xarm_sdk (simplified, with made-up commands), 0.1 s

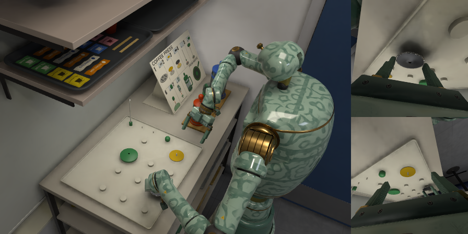R 360 -11 113, 17 47 -87, -95 33 -1, 110. L 378 290 37, 26 -43 -87, 86 51 0, 72. Base. Camera 5 1010 1165, 30 -68 -66, -89 -46 6
right.set_servo_cartesian([360.1, -10.9, 113.1, -179.6, 29.9, -108.8])
right.set_gripper_position(850)
left.set_servo_cartesian([378.4, 290.2, 37.4, 179.8, 29.8, 120.4])
left.set_gripper_position(554)
base.move(0.0, 0.0, 0.0)

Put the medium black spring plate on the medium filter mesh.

right.set_servo_cartesian([360.1, -11.0, 113.0, -179.6, 29.9, -108.8])
left.set_servo_cartesian([379.0, 282.0, 55.9, 179.7, 29.7, 120.3])
left.set_gripper_position(539)
